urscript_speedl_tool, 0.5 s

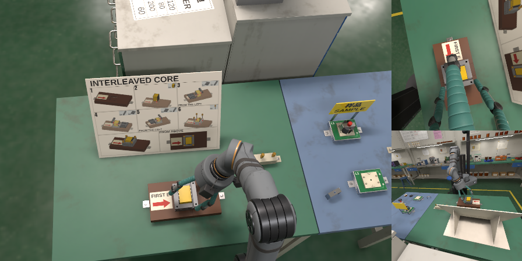R 38 1213 384, -42 91 -6, -57 -21 80, 98. Base. Camera 2088, 5 89 45, 100 -5 0

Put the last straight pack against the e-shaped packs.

speedl(in_tool([0.001, 0.002, 0.008, 0.00, 0.00, 0.00]), a=5)
rq_move(33)
set_base([0.000, 0.000, 0.000])
